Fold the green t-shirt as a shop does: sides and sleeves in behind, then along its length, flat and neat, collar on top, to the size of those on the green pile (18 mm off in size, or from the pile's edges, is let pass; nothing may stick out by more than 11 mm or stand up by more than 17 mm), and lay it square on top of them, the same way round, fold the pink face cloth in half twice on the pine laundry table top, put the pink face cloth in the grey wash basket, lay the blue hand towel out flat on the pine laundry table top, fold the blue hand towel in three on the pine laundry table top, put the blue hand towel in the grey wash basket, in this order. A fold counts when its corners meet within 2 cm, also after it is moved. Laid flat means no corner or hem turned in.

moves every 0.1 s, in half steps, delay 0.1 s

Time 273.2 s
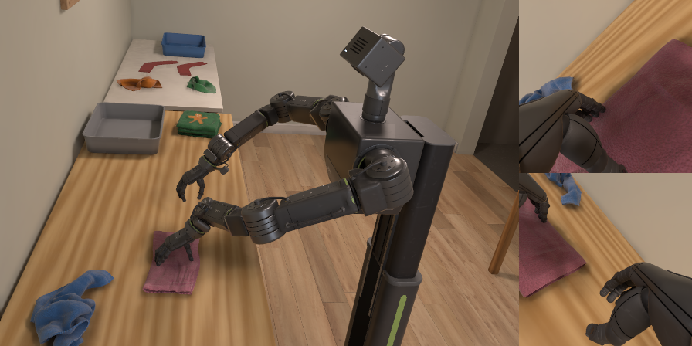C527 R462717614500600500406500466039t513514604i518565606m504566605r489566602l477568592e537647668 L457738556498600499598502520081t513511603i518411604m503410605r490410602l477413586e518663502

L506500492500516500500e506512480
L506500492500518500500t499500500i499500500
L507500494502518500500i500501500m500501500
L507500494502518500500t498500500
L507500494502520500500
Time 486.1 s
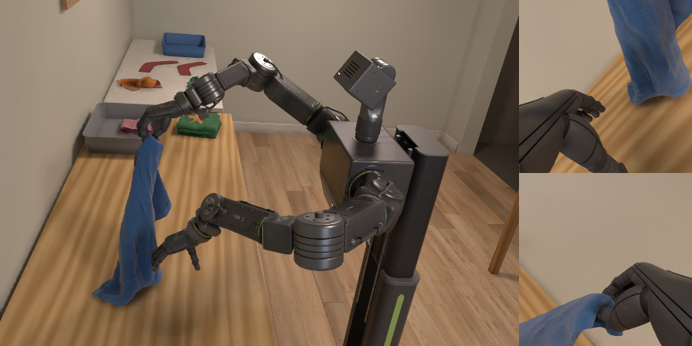C527 R440635545467594491410466473001t512537602i516551605m502551605r490545602l477546592e509606624 L467695494500600500600500496081t512510603i517411604m503410605r489410602l476412586e540630439

R492500492 B495495500
R494498491 B496496500
R496498493 B497497500
R497498495 B498498500
B498498501
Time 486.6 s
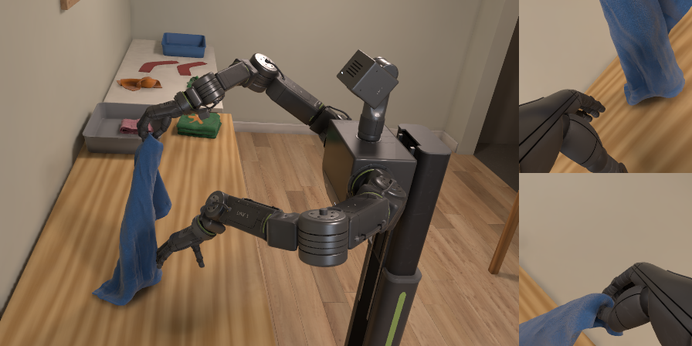C527 R440635545467594491410466474001t512537602i516551605m502551605r490545602l477546592e510606624 L469695497500600500600500496081t513510603i517411604m503410605r489410602l476412586e542630442

R500498500
hold
hold
hold
hold
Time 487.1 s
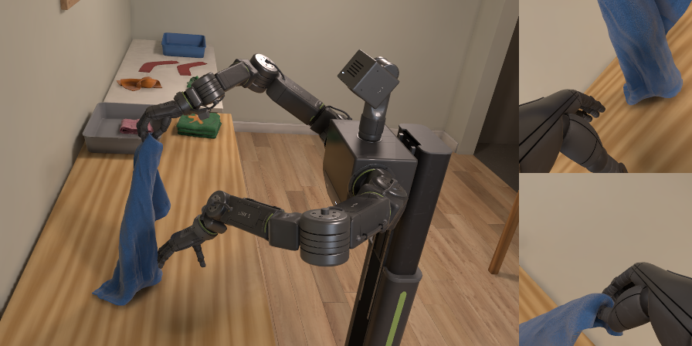C527 R439635545467594491410465473001t512537602i516551605m502551605r490545602l477546592e510606623 L470695497500600500600500496081t512510603i517411604m503410605r489410602l476412586e543630442

hold
L509498510505504505500
L517500519511510512500
L523502527517514519500
L526502533520516522500
L532502540522520525500
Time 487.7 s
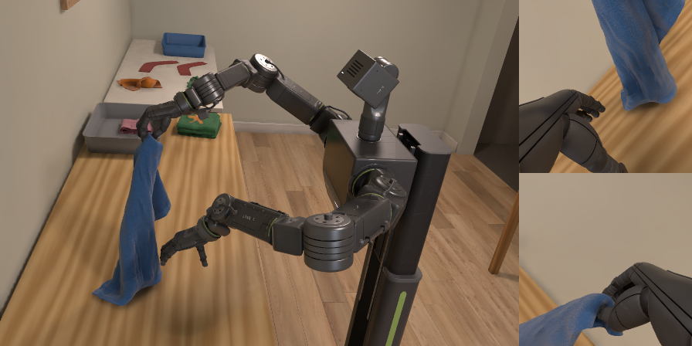C527 R439635545467594491410465473001t512537602i516551605m502551605r490545602l477546592e510606623 L471695500495600506599506491081t512510603i517411604m503410605r489410602l476412586e546633440

L533502544525522527500
L532504542525522527500
L530504538524520525500
L527504535522518522500
L523502527516514517500
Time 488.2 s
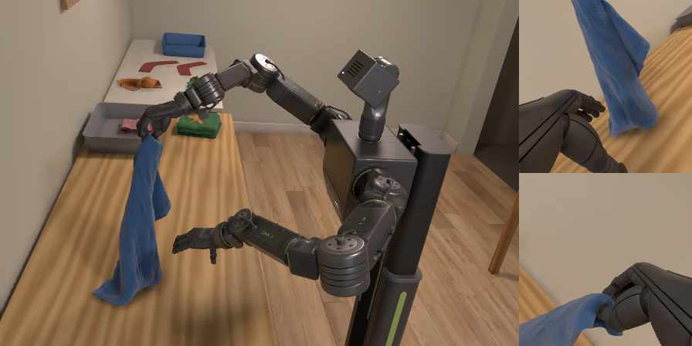C527 R439635545467594491410465473001t512537602i516551605m502551605r490545602l477546592e510606623 L477696509477594526594528479081t512510603i517411604m503410605r489410602l476412586e553642435

L515500519511508510500
L508500508
hold
hold
hold
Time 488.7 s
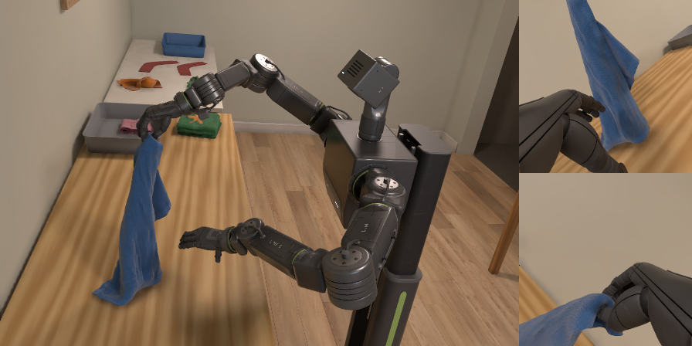C527 R439635545467594491410465473001t512537602i516551605m502551605r490545602l477546592e510606623 L480696513472590534590537476081t512510603i517411604m503410605r489410602l476412586e556646433

hold
hold
L501498504
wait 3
R503490503496506501500
R503482505494512501500
R503476505492516502500
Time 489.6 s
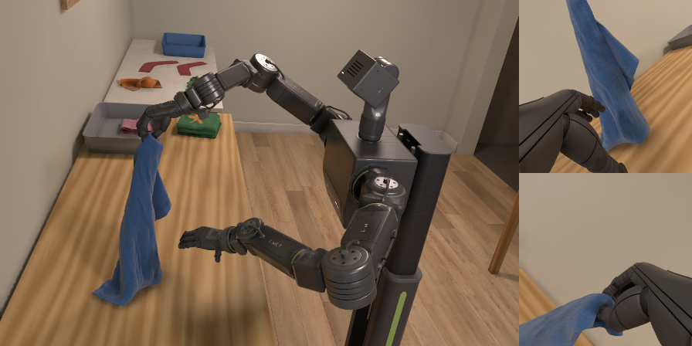C527 R439634545466594490410465476001t512537602i516551605m502551605r490545602l477546592e510606623 L480696513472590534590537476081t512510603i517411604m503410605r489410602l476412586e556646433

R501474506493518504500
R501474506493520504500
R502472508493520504500
R502468508490522502500
R502464508488524503500
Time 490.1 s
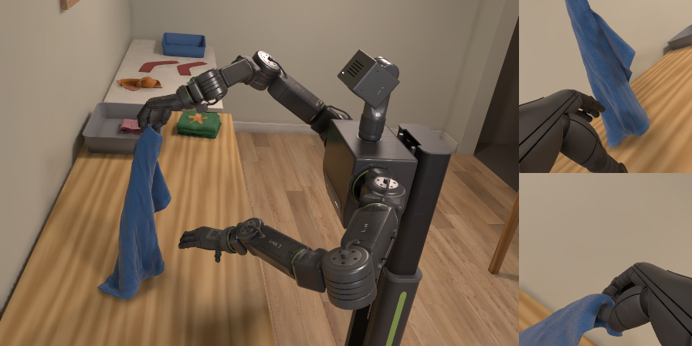C527 R439629546463592490408462491001t512537602i516551605m502551605r490545602l477546592e511604621 L480696513472590534590537476081t512510603i517411604m503410605r489410602l476412586e556646433

R502462508488526503500
R502460508489528505500e514474472
R502458508487530505500e521464468
R502458508487532505500e526460463
R502456510487532505500e526462461
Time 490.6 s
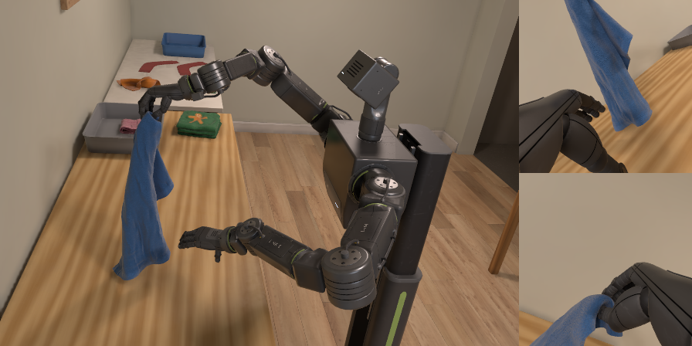C527 R439620547458590490410460515001t511538602i516551605m502551605r490545602l477546592e514598617 L480696513472590534590537476081t512510603i517411604m503410605r489410602l476412586e556646433

R502454510487534505500e527464457
R502454510487534505500e528466454
R502456508487532505500e527470450
R502456508487530505500e527476450
R502458508486530503500e525480451
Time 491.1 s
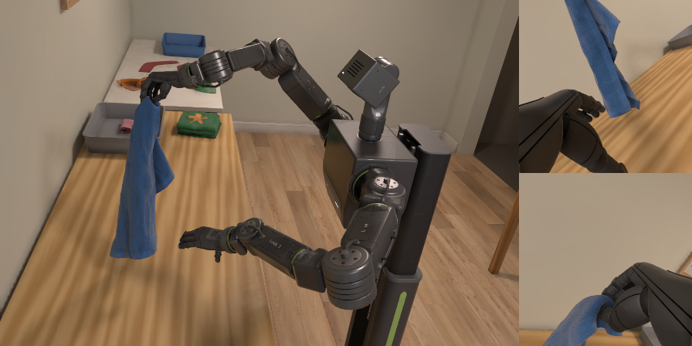C527 R438610549453588492418460541001t511538602i516551605m502552605r490545603l477546592e520590607 L480696513472590534590537476081t512510603i517411604m503410605r489410602l476412586e556646433

R502460508486528503500e521484452
R502462508489528505500e516492453
R502464508491524504500e512498456
R502468508491524504500e505504462
R502472508490520502500e505504462
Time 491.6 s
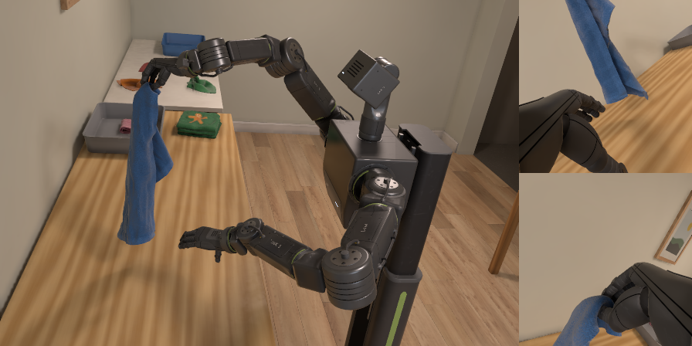C527 R438602550449586494430463561001t511538602i516551605m502552606r490546603l477546592e525586597 L480696513472590534590537476081t512510603i517411604m503410605r489410602l476412586e556646433

R502474508492520502500e508504457
R502476508492518502500e514502456
R503476505493516504500e515502457
Re508502471
R503492503499506502500
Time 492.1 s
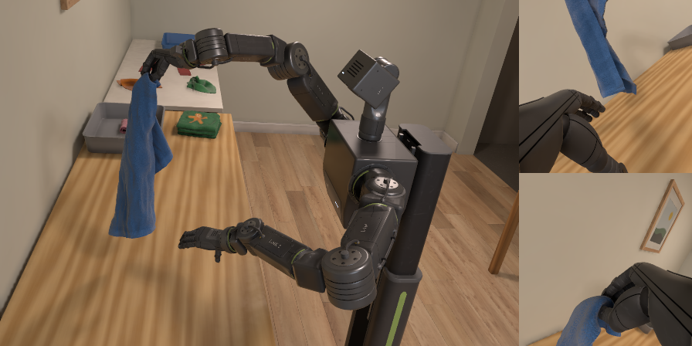C527 R438597551447585496440466572001t510538602i516551605m502552606r490546603l477546592e528586589 L480696513472590534590537476081t512510603i517411604m503410605r489410602l476412586e556646433

R503496505
hold
hold
hold
hold
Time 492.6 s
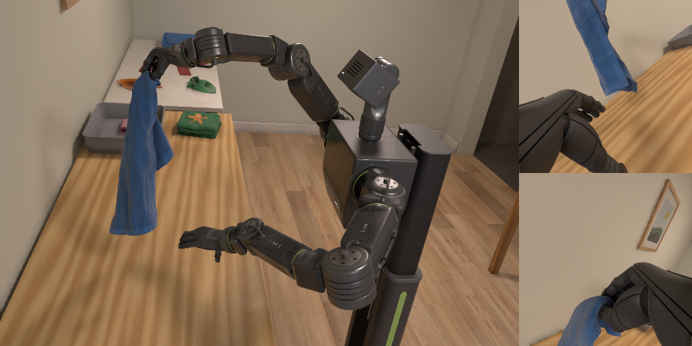C527 R438596551446584497441466573001t510538602i516551605m502552606r490546603l477546592e529586587 L480696513472590534590537476081t512510603i517411604m503410605r489410602l476412586e556646434

hold
R503498505
hold
hold
hold
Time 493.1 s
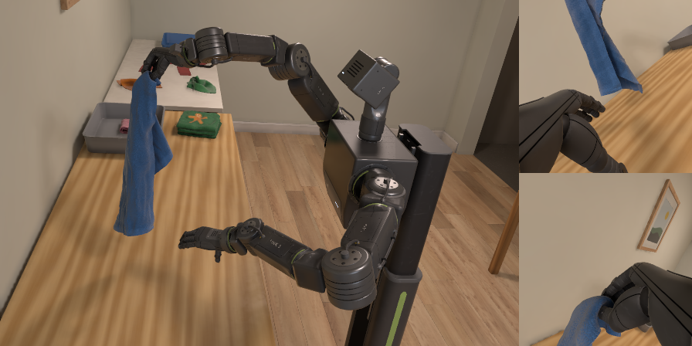C527 R438596551446584497441466573001t510538602i516551605m502552606r490546603l477546592e529586587 L480696513472590534590537476081t512510603i517411604m503410605r489410602l476412586e556646433

hold
hold
hold
hold
hold
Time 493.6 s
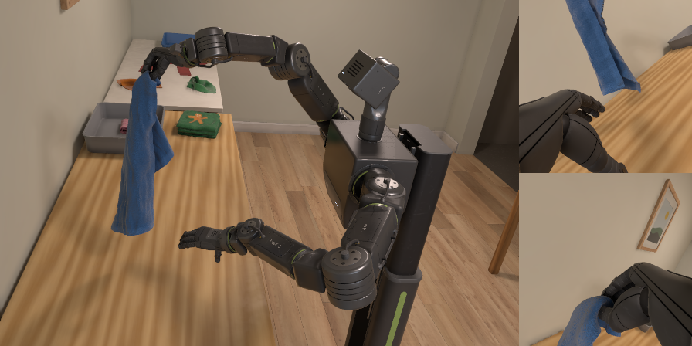C527 R438596551446584497441466573001t510538602i516551605m502552606r490546603l477546592e529586587 L480696513472590535590537476081t512510603i517411604m503410605r489410602l476412586e556646433

hold
hold
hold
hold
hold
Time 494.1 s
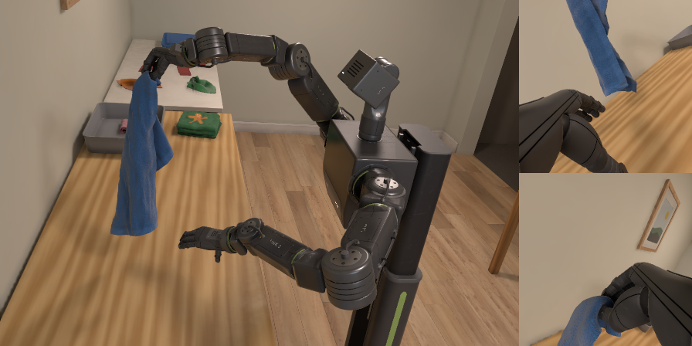C527 R438596551446584497441466573001t510538602i516551605m502552606r490546603l477546592e529586587 L480696513472590534590537476081t512510603i517411604m503410605r489410602l476412586e556646433

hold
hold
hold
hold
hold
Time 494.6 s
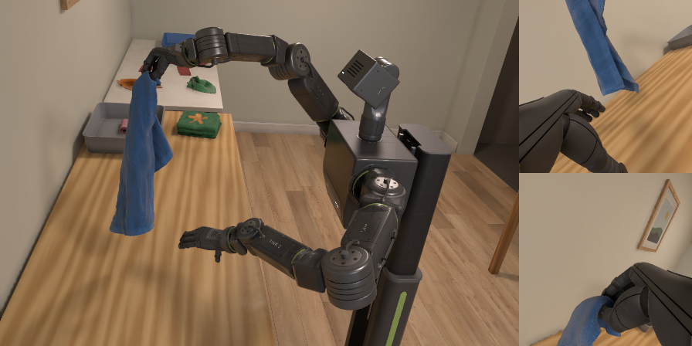C527 R438596551446584497441466573001t510538602i516551605m502552606r490546603l477546592e529586587 L480696513472590534590537476081t512510603i517411604m503410605r489410602l476412586e556646433

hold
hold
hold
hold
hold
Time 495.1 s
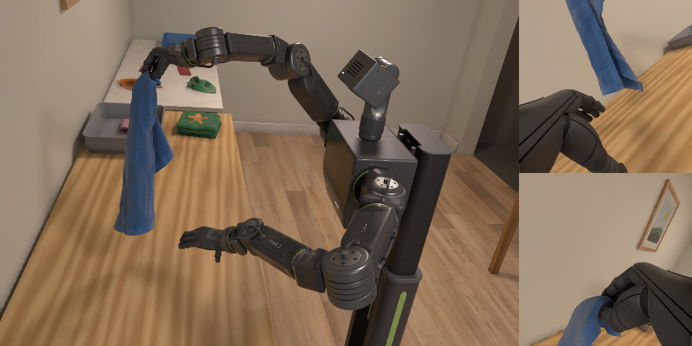C527 R438596551446584497441466573001t510538602i516551605m502552606r490546603l477546592e529586587 L480696513472590534590537476081t512510603i517411604m503410605r489410602l476412586e556646433

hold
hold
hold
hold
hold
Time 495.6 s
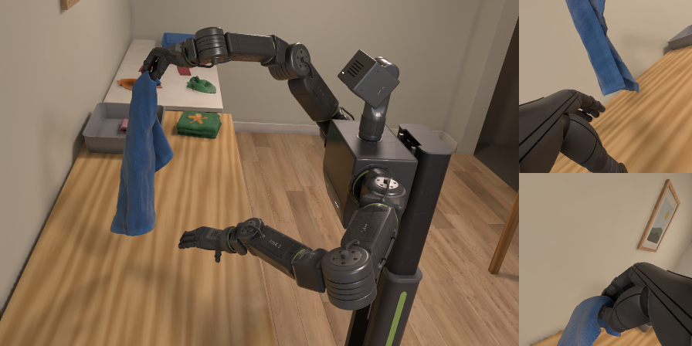C527 R438596551446584497441466573001t510538602i516551605m502552606r490546603l477546592e529586587 L480696513472590534590537476081t512510603i517411604m503410605r489410602l476412586e556646433

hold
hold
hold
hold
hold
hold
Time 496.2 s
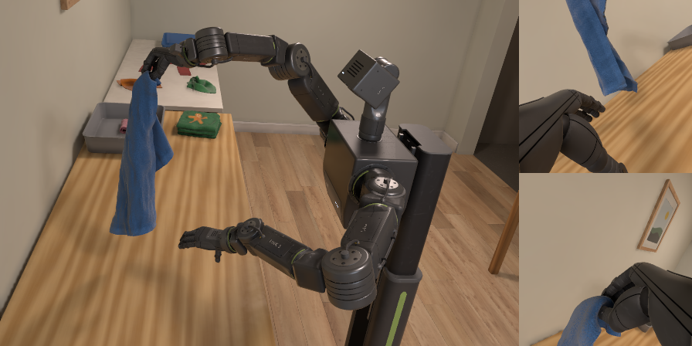C527 R438596551446584497441466573001t510538602i516551605m502552606r490546603l477546592e529586587 L480696513472590534590537476081t512510603i517411604m503410605r489410602l476412586e556646433

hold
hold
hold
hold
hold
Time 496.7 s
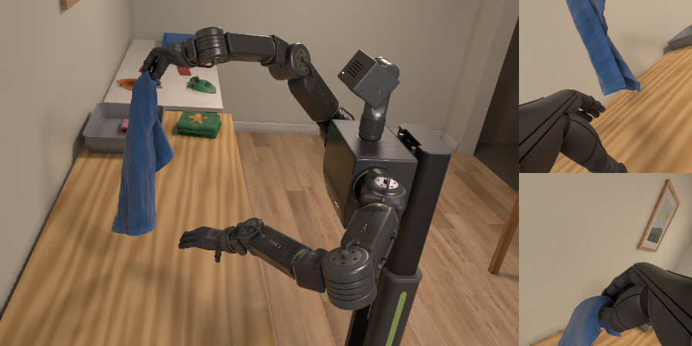C527 R438596551446584497441466573001t510538602i516551605m502552606r490546603l477546592e529586587 L480696513472590534590537476081t512510603i517411604m503410605r489410602l476412586e556646433

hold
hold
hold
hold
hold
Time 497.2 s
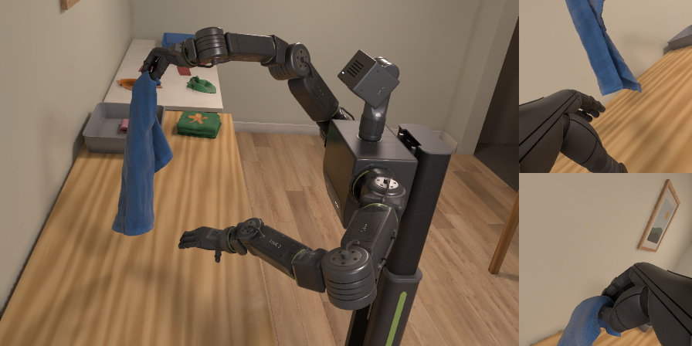C527 R438596551446584497441466573001t510538602i516551605m502552606r490546603l477546592e529586587 L480696513472590534590537476081t512510603i517411604m503410605r489410602l476412586e556646433

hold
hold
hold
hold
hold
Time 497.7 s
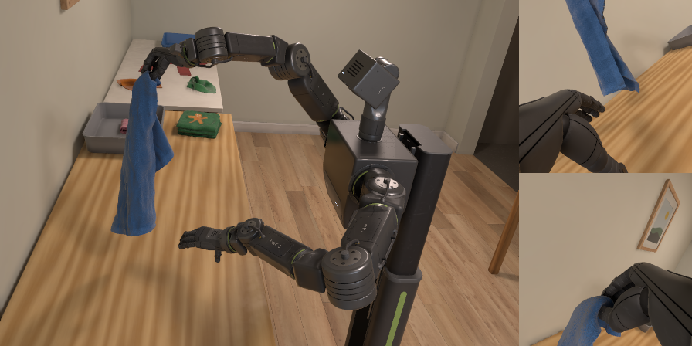C527 R438596551446584497441466573001t510538602i516551605m502552606r490546603l477546592e529586587 L480696513472590534590537476081t512510603i517411604m503410605r489410602l476412586e556646433

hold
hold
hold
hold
L503498505499500502500t500499500m500501500r500501500
L501498514493500504500
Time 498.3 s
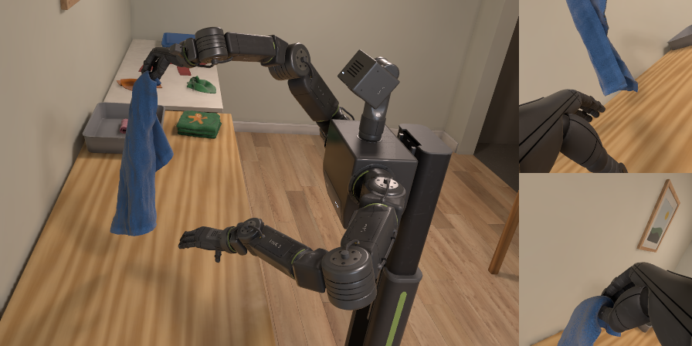C527 R438596551446584497441466573001t510538602i516551605m502552606r490546603l477546592e529586587 L480696513472590534590537476081t512510603i517411604m503410605r489410602l476412586e556646433

L500496525486502503500t500498501i500502501m500502500r500502500l500501501
L497496531481502505500m500502500l500502501
L498494533479502505500t500498501i500503501m500503500r500503500e454482523
L496494536477500506500r500502500l500502501e449482528
L497494538475500506500t500497500i500503500m500503500r500502500l500499500
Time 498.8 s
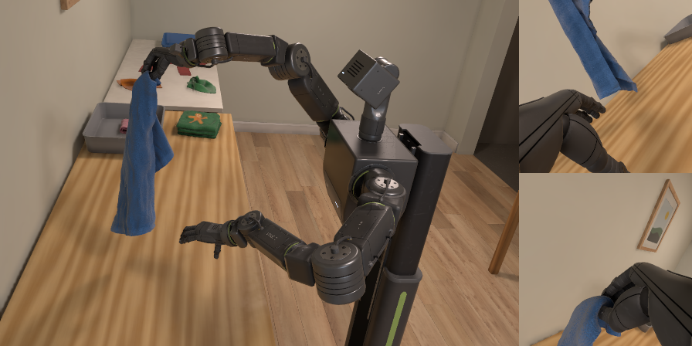C527 R438596551446584497441466573001t510538602i516551605m502552606r490546603l477546592e529586587 L479696517470592525588537471081t513508604i517413605m504413605r490413602l477414587e550645436

L496494542473502506500t500495501i500503501m500501500r500502500l500502501
L494492545471502507500t500489502i500506501m500503500r500503500l500503502
L491492547469502507500t500498500i500502500m500501500r500503500l500501501
L489492548467502508500t500492501i500505500m500503500r500504500l500503502
L487492550463502509500t500503499i500499499m500503500r500502500l500501500
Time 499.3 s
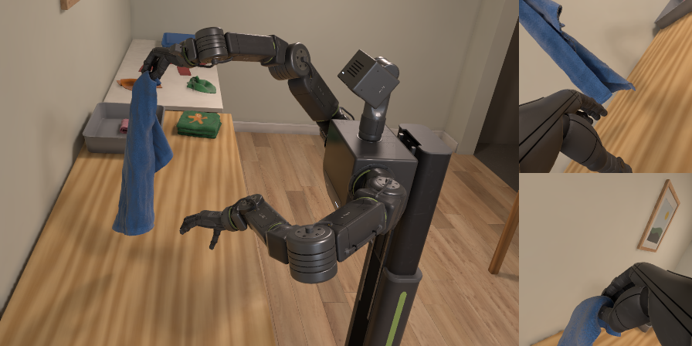C527 R438596551446584497441466573001t510538602i516551605m502552606r490546603l477546592e529586587 L477695525465594506586534463069t513500606i517420606m504416605r490417602l476416588e537641445

L485490551461502509500t500499500i500501500m500502500r500504500l500504502e433470580
L484490553461502509500t500491500i500505500m500504500e436468585
L481490552461502509500t500499499i500504500m500505500r500504500l500501501e443468588
L481492552461502509500t500500499r500502500l501503501e448470593
L481492552459504510500t500499500i500502500m500503500r500503500l501503501e455464595
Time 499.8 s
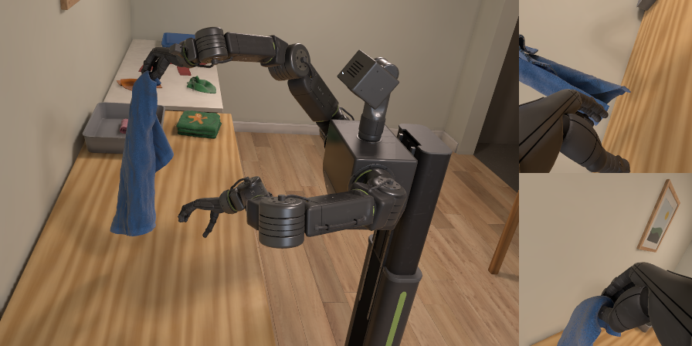C527 R438596551446584497441466573001t510538602i516551605m502552606r490546603l477546592e529586587 L473693536459589479584527452059t513494605i517424606m504421605r490422602l476420590e523635463

L481490550459504510500t500500499i500501500m500502500e463452603
L480490546461502509500t500494500i500503500m500502500r500502500l500501500e472448605
L477490540463502509500t500501500i500501500e480458597
L474490537465502508500t500495500i500503500m500502500r500502500e485476584
L471490534467502508500t500501500i501500500e489488575
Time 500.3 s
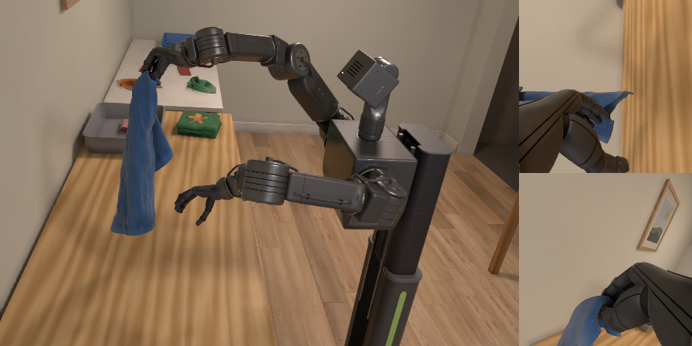C527 R438596551446584497441466573001t510538602i516551605m502552606r490546603l477546592e529586587 L467691545453575455581517444055t513493605i517427605m504425605r490425602l478427592e515625485

L468492530469502509500i501501500m500502500l499498499
L467492526471502509500
L469492524473502506500t500501500i500499500m499500500r500501500l499499499
L470492521475502506500t500495500i500502500m500501500
L472492519477502506500t500499500i500501500r500501500e496512536
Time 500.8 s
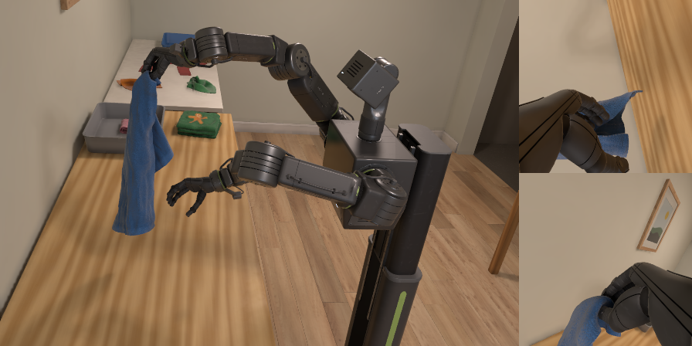C527 R438596551446584497441466573001t510538602i516551605m502552606r490546603l477546592e529586587 L460689551448559439579507440054t513494605i518427605m503427605r490427602l478428593e513624500

L473494517479502505500t500495500i500503500m500502500e495520530
L475494514482502504500t500501500i499500500m500501500e496520526
L484496510489502505500l500501500e498514517
Li500499500l499497499
R504498501
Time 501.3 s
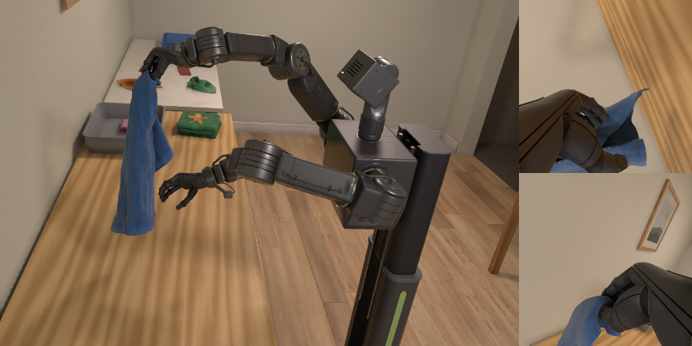C527 R438596551446584497441466573001t510538602i516551605m502552606r490546603l477546592e529586587 L453687555446548431579500438050t513491605i517429605m503428605r490427602l478430593e512627508

Lt500501500
L502498500500500500500
Ll500501500
L501500498l499497499
L499504494
L495508487500498500500e495518489
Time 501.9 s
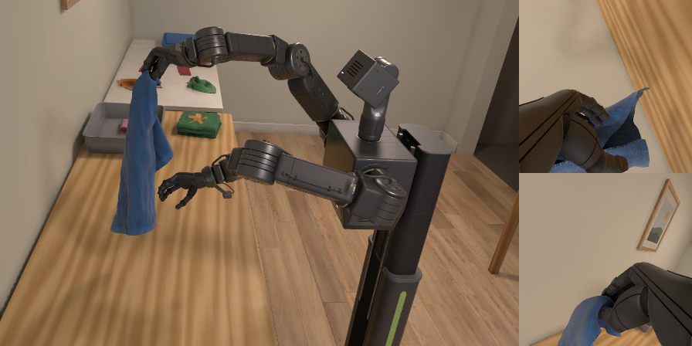C527 R438596552446584497441466573001t510538602i516551605m502552606r490546603l477546592e529586587 L453687555445547431578500438052t513493605i518428605m503428605r490427602l478432593e512627508

L491512481e494524483
L491516478500498498500e495524479
L488518474500498500500e496522482
L485518471500498500500l501501500
L484518467500498500500l500497499
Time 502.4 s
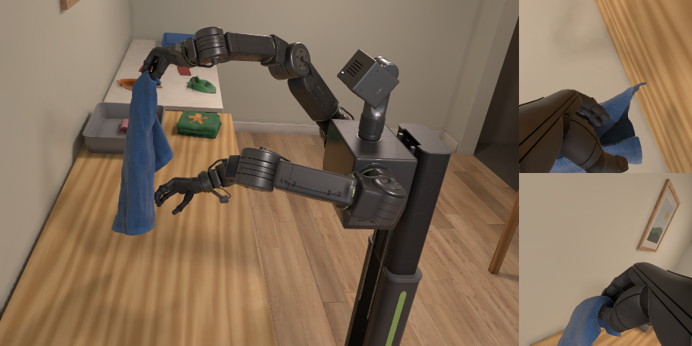C527 R438596551446584497441466573001t510538602i516551605m502552606r490546603l477546592e529586587 L451690551446547430579500439052t513493605i518428605m503428605r490427602l477430593e511631504

L483516463
L485516462
L485512464
L490510465500496500500
L492506467500494500500
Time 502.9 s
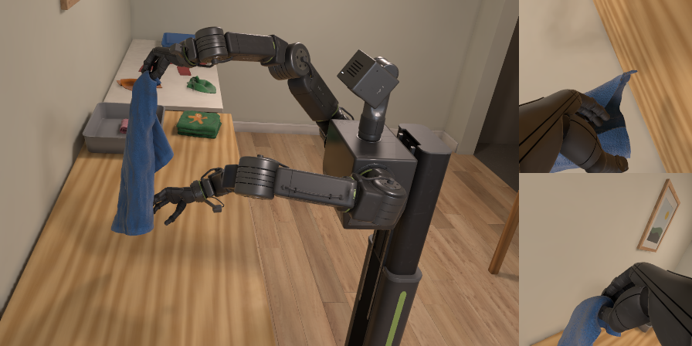C527 R438596551446584497441466573001t510538602i516551605m502552606r490546603l477546592e529586587 L446694543447547430580500440052t513493605i518428605m503428605r490427602l478430593e511633499

L495502472500490500500
L498500476500490500500
L501500485500492500500
hold
hold
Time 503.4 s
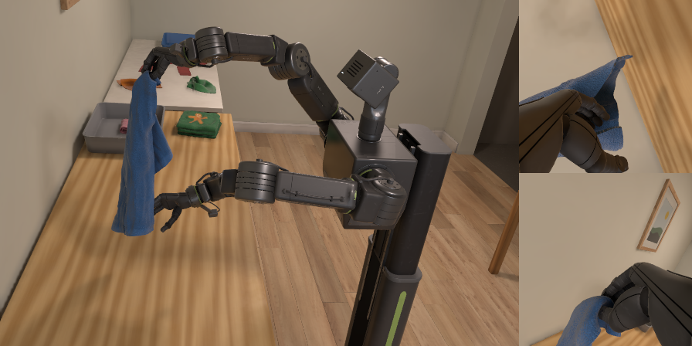C527 R438596551446584497441466573001t510538602i516551605m502552606r490546603l477546592e529586587 L445695537451547426583500445052t513493605i518428605m503428605r490427602l478430593e511634496

hold
hold
hold
hold
hold
hold
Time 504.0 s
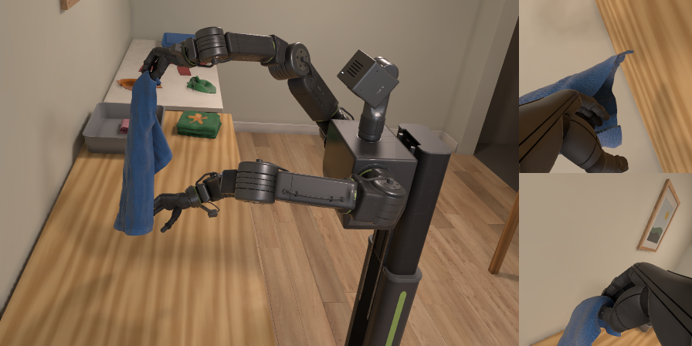C527 R438596551446584497441466573001t510538602i516551605m502552606r490546603l477546592e529586587 L445695536452547426584500445052t513493605i518428605m503428605r490427602l478430593e511634496

hold
hold
hold
hold
hold
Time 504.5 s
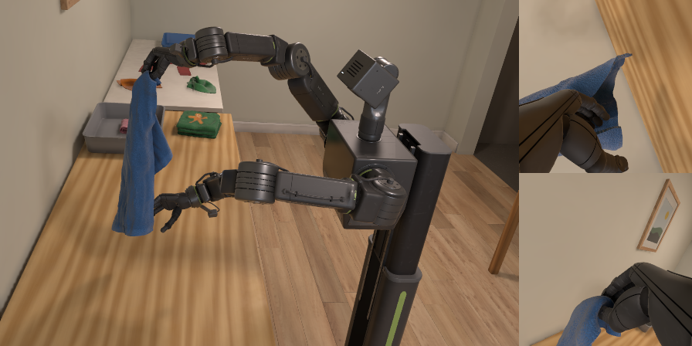C527 R438596551446584497441466573001t510538602i516551605m502552606r490546603l477546592e529586587 L445695536452547426584500445052t513493605i518428605m503428605r490427602l478430593e511634496

hold
L502498500497500503500
L503498497493502506500
L503500497490504509500
L505500497488504509500e499496515
L505502497484504510500e500490525
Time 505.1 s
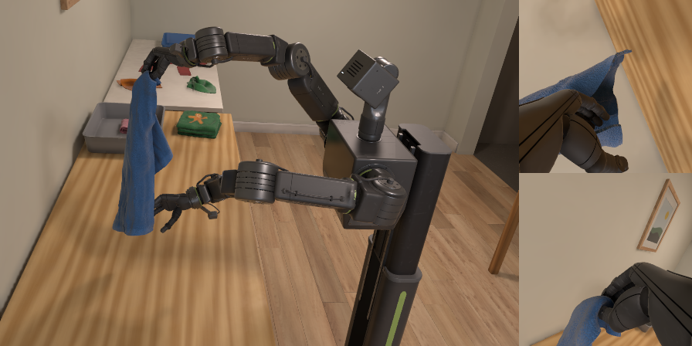C527 R438596551446584497441466573001t510538602i516551605m502552606r490546603l477546592e529586587 L445695536450543425583500444052t513493605i518428605m503428605r490427602l478430593e511634497

L507502494482504512500e500486533
L507504496482504512500e502478543
L507502494482504512500e503476549
L505500495484504512500e505476548
L505500495486504511500e505482548
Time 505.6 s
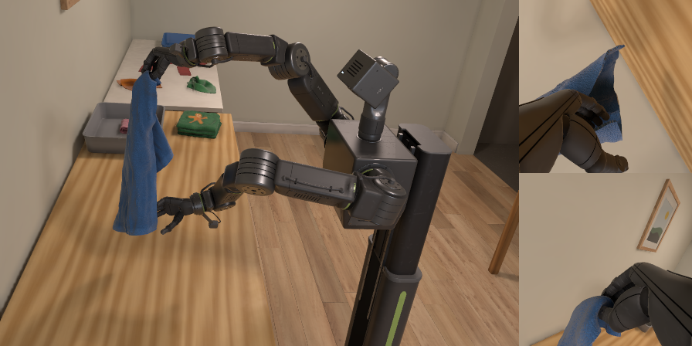C527 R438596551446584497441466573001t510538602i516551605m502552606r490546603l477546592e529586587 L446696535444529422581500442052t513493605i518428605m503428605r490427602l478430593e511630505

L503500495488502509500e507486546
L503500495489502507500e505492540
hold
hold
hold
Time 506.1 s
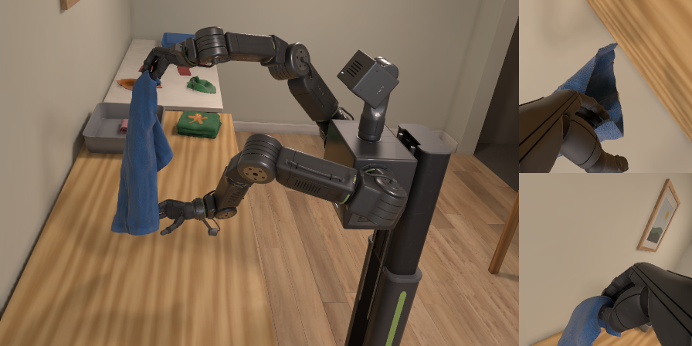C527 R438596552446584497441466573001t510538602i516551605m502552606r490546603l477546592e529586587 L446696534441517421580500440052t513493605i518428605m503428605r490427602l478430593e513627513

hold
hold
L504498499
hold
hold
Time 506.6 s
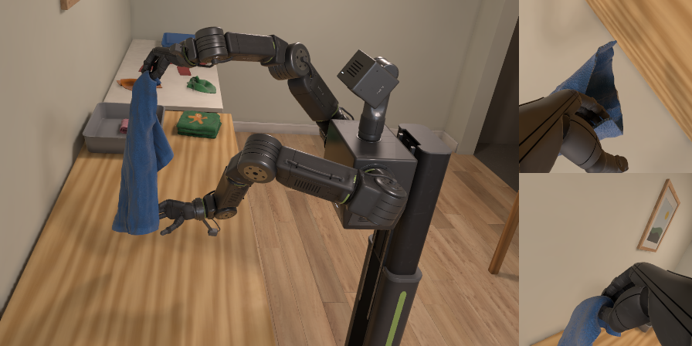C527 R438596551446584497441466573001t510538602i516551605m502552606r490546603l477546592e529586587 L446696534441517421580500440052t513493605i518428605m503428605r490427602l478430593e513627514

hold
hold
hold
hold
hold
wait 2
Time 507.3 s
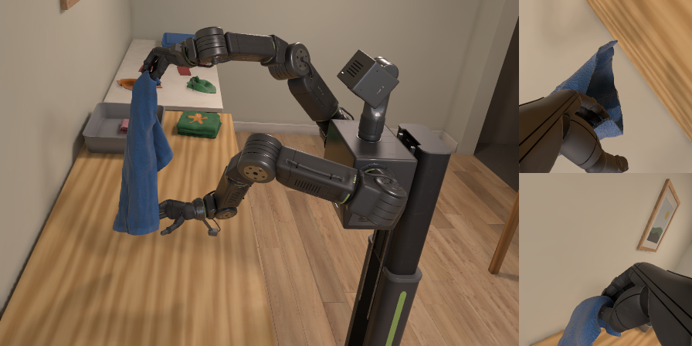C527 R438596551446584497441466573001t510538602i516551605m502552606r490546603l477546592e529586587 L446696534441518421580500440052t513493605i518428605m503428605r490427602l478430593e513626513

hold
hold
hold
hold
hold
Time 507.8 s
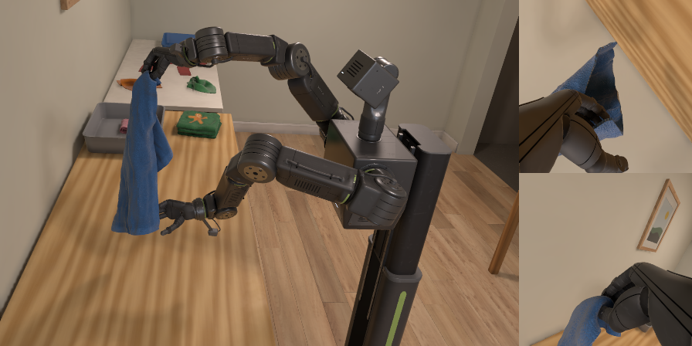C527 R438596551446584497441466573001t510538602i516551605m502552606r490546603l477546592e529586587 L446696533441518421580500440052t513493605i518428605m503428605r490427602l478430593e513626513

hold
hold
hold
hold
hold
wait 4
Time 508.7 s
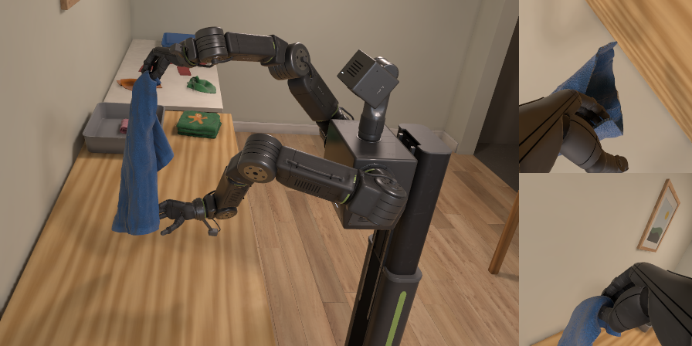C527 R438596551446584497441466573001t510538602i516551605m502552606r490546603l477546592e529586587 L446696534441518421580500440052t513493605i518428605m503428605r490427602l478430593e513626513

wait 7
Lt500498500i500503500m500503500r500503500l499498499
L500498502t500496500i500502500m500501500r500506500l499502499
L499496502t501486499i500507500m500503500r500506500
Lt500497500i500504500m500504500r500503500l499499499
L499496502t500496500i500505500m500505500r500505500l500501499
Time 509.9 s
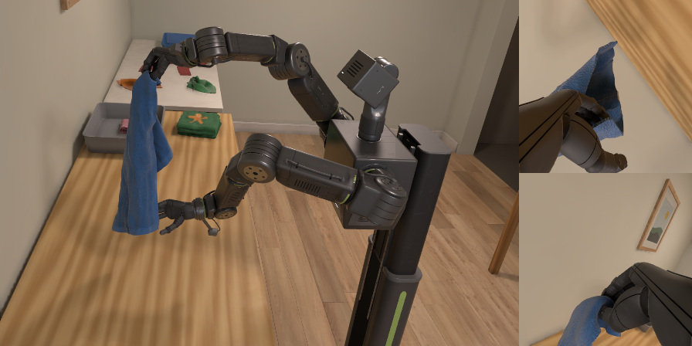C527 R438596551446584497441466573001t510538602i516551605m502552606r490546603l477546592e529586587 L446696534441518421580500440045t513488605i518431606m503430605r490432602l477432593e513627514

L499498502t499497500i500505500m500505500r500505500l500503499
L499498502i500506500m500505500r500505500l500508500
L500498502t500496500i500506500m500507500r500505500e497510495
L500498502t500496500i500506500m500505500r500505500l500505500e497510495
L499498502t500496500i500506500m500505500r500505500l500504500e497510495
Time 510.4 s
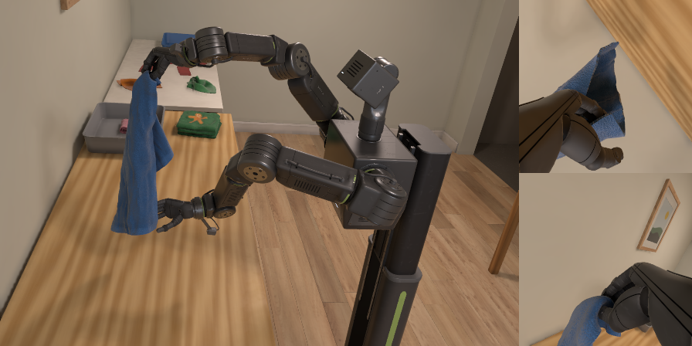C527 R438596552446584497441466573001t510538602i516551605m502552606r490546603l477546592e529586587 L445695534441518421580500440030t512482605i518440606m503438605r490439602l477438592e513627513

L499498502t500496500i500506500m500505500r500505500l500505500e497510497
L499496502t500496500i500506500m500505500r500505500l500505500
Lt500496500i500506500m500505500r500505500l500505500
L499496502t500496500i500506500m500505500r500505500l500505500
L499498502t500495500i500506500m500505500r500505500l500506500
